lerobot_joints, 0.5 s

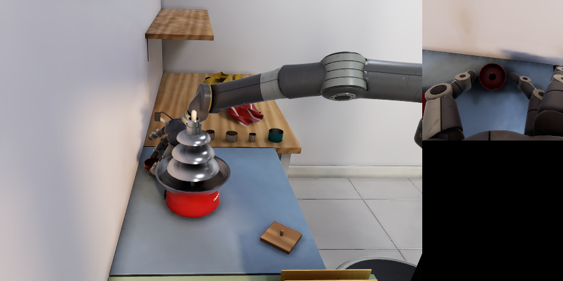R joints -8 82 -54 55 85 51 10, 926 -165 31, 61 6 -79, 9 -100 0, 72, tips 0 -49 176, 30 125 157, 0 46 178, -30 122 159. Torso joints 731. Base. Camera 783 826 628, -3 -89 -46, -100 2 4
{"j1.pos": -7.9, "j2.pos": 81.7, "j3.pos": -53.6, "j4.pos": 55.4, "j5.pos": 85.2, "j6.pos": 50.9, "j7.pos": 9.8, "grip.pos": 47, "thumb_x.pos": 0.0, "thumb_y.pos": -48.7, "thumb_z.pos": 175.8, "index_x.pos": 30.3, "index_y.pos": 124.6, "index_z.pos": 157.1, "middle_x.pos": 0.0, "middle_y.pos": 46.3, "middle_z.pos": 177.9, "ring_x.pos": -30.3, "ring_y.pos": 122.1, "ring_z.pos": 159.3, "t1.pos": 731.3, "forward.pos": 0.0, "left.pos": 0.0, "turn_left.pos": 0.0}

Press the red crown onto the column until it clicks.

{"j1.pos": -7.6, "j2.pos": 82.1, "j3.pos": -53.7, "j4.pos": 54.8, "j5.pos": 85.0, "j6.pos": 50.8, "j7.pos": 10.3, "grip.pos": 24, "thumb_x.pos": 0.0, "thumb_y.pos": -27.9, "thumb_z.pos": 173.0, "index_x.pos": 30.3, "index_y.pos": 120.6, "index_z.pos": 161.1, "middle_x.pos": 0.0, "middle_y.pos": 17.6, "middle_z.pos": 173.1, "ring_x.pos": -30.3, "ring_y.pos": 120.0, "ring_z.pos": 160.5, "t1.pos": 731.3, "forward.pos": 0.0, "left.pos": 0.0, "turn_left.pos": 0.0}
